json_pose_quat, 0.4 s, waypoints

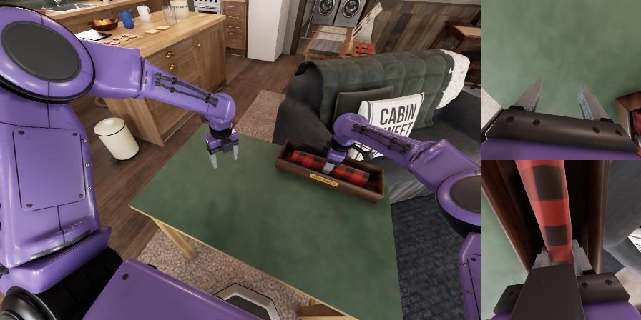R 668 -138 40, 10 -1 -99, 99 -11 10, 42. L 507 231 104, 0 -1 -100, 76 -64 0, 70. Base. Camera 124 27 590, 62 23 -75, 35 -94 0
{"right": {"position": [0.668, -0.138, 0.040], "rotation": [0.039, 0.744, 0.667, 0.034], "gripper": 0.042}, "left": {"position": [0.507, 0.231, 0.104], "rotation": [0.002, 0.907, 0.421, -0.003], "gripper": 0.070}, "base": [0.000, 0.000, 0.000]}

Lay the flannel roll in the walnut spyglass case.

{"right": {"position": [0.661, -0.137, 0.031], "rotation": [0.038, 0.743, 0.667, 0.033], "gripper": 0.032}}
